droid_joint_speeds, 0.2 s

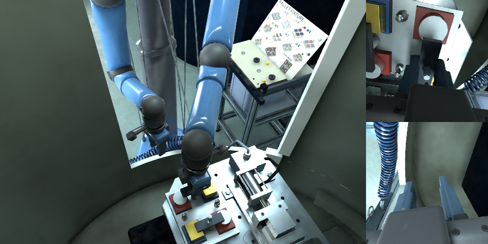R joints -1 -15 128 0 -112 -100, 329 -211 373, 0 0 -100, 98 20 0, 39. L joints -40 56 40 0 -96 -55, 571 -196 468, 0 0 -100, -100 9 0, 26. Torso joints 806. Base. Camera 896 -408 1252, -56 30 -78, 48 88 0

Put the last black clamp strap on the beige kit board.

[0.00, 0.00, -0.01, 0.00, 0.00, 0.00, 0.59, 0.00, 0.03, 0.42, 0.00, -0.45, 0.00, 0.86, 0.000, 0.000, 0.000, 0.00]
